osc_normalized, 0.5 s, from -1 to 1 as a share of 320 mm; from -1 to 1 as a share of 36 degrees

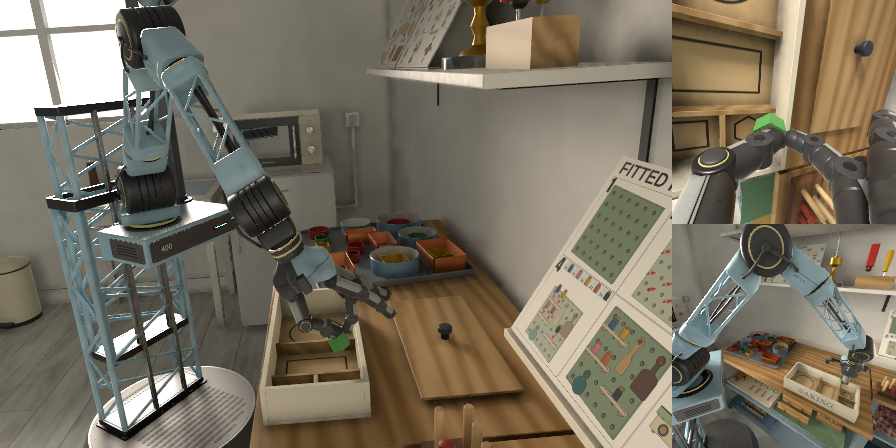R 792 -179 135, 33 30 -89, 71 55 45, 0, tips 0 -11 175, 30 102 174, 0 9 177, -30 95 177. Camera 1256 -890 604, -52 80 -30, 85 52 -6

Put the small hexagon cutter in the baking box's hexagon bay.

[0.056, -0.080, 0.000, 0.018, -0.028, -0.081, 1.00, 0.000, 0.000, 0.000, 0.000, 0.000, 0.000, 0.000, 0.000, 0.000, 0.000, 0.000, 0.000]
